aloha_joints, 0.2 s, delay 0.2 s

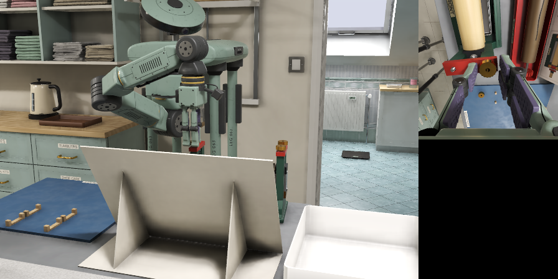R joints 17 111 -67 90 -67 111 -8, 631 258 1075, 0 0 -100, 100 0 0, 34. Torso joints 617. Base. Camera 1814 730 1358, -92 -33 -22, -34 94 -1
[0.299, 1.945, -1.176, 1.574, -1.167, 1.934, -0.140, 0.28, 0.617, 0.000, 0.000, 0.000]

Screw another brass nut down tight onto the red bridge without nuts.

[0.298, 1.944, -1.175, 1.573, -1.167, 1.936, -1.068, 0.28, 0.617, 0.000, 0.000, 0.000]
